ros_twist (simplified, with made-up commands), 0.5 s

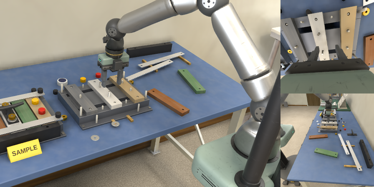R 554 271 876, 0 1 -100, -6 -100 -1, 55. Base. Camera -492 926 1592, 68 -52 -52, -55 -83 11

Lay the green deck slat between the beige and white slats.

twist: {linear: {x: -0.017, y: -0.243, z: -0.014}, angular: {x: -0.01, y: 0.00, z: -0.10}}
gripper: {position: 0.058}
cmd_vel: {linear: {x: 0.000, y: 0.000}, angular: {z: 0.000}}
